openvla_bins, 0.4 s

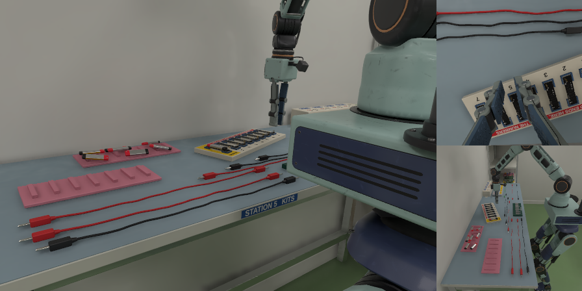R 182 -83 1039, -5 96 28, -65 18 -74, 20. Base. Camera 284, 4 -96 -27

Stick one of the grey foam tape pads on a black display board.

139 144 58 128 146 133 38 128 128 128
